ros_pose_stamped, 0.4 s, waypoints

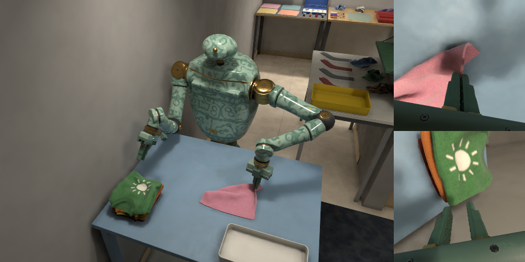R 602 -147 160, 65 -5 -76, 76 13 64, 24. L 396 356 45, 17 -2 -99, 9 100 0, 2. Base. Camera 1334 607 1072, -68 -41 -60, -51 86 -2
right_pose: {position: {x: 0.6021, y: -0.1471, z: 0.1600}, orientation: {x: 0.624, y: 0.700, z: 0.211, w: 0.275}}
right_gripper: {position: 0.0244}
left_pose: {position: {x: 0.3959, y: 0.3562, z: 0.0453}, orientation: {x: 0.043, y: 0.995, z: -0.005, w: 0.086}}
left_gripper: {position: 0.0022}
base: {forward: 0.0000, left: 0.0000, turn_left: 0.000}

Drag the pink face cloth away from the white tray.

right_pose: {position: {x: 0.6020, y: -0.1473, z: 0.1599}, orientation: {x: 0.624, y: 0.700, z: 0.212, w: 0.275}}
left_pose: {position: {x: 0.3960, y: 0.3564, z: 0.0447}, orientation: {x: 0.043, y: 0.995, z: -0.005, w: 0.086}}
left_gripper: {position: 0.0171}
base: {forward: -0.0001, left: -0.0002, turn_left: 0.000}
